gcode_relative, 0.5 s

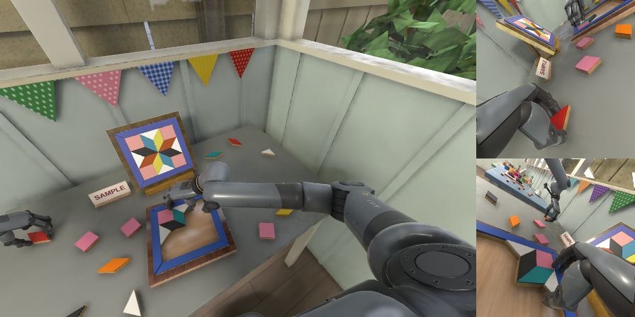R 522 69 48, 8 20 -98, 40 89 22, 49, tips 17 14 123, 27 80 125, 6 80 125, -13 40 66. L 571 537 21, 0 0 -100, -58 81 0, 33, tips 17 -22 124, 26 -71 125, 6 -71 125, -13 -40 67. Base. Camera 129 -25 624, 69 -22 -69, -30 -95 0

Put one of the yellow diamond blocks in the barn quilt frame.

T1 G91 G1 X11.8 Y-32.7 Z55.1 A-1.0 B0.2 C-6.2 S54.4
T1 M100 (middle) 0.0 -1.0 0.2
T2 G91 G1 X-0.1 Y-0.2 Z0.4 A0.0 B0.0 C0.0 S17.1
T2 M100 (thumb) -0.2 -5.4 -0.3
T2 M100 (index) -0.4 4.7 -0.7
T2 M100 (middle) 0.0 5.2 -0.7
T2 M100 (ring) 0.2 0.1 -4.9
